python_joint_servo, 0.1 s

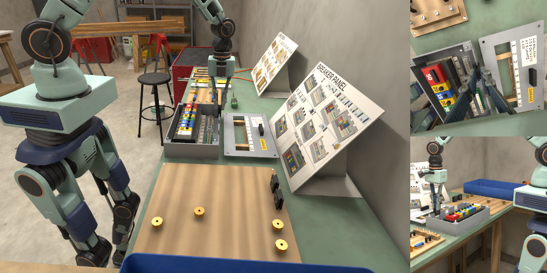R joints -35 41 0 98 0 41 116, 456 294 90, 1 0 -100, 99 15 1, 12. Torso joints 451. Base. Camera 580 -583 486, -17 83 -53, 98 21 1
arm.servo_j([-0.610, 0.709, -0.006, 1.714, 0.004, 0.713, 2.024])
arm.gripper.move(0.012)
torso.move(0.451)
base.move(0.000, 0.000, 0.000)

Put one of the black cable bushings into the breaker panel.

arm.servo_j([-0.611, 0.741, -0.008, 1.716, 0.006, 0.678, 2.023])
arm.gripper.move(0.000)
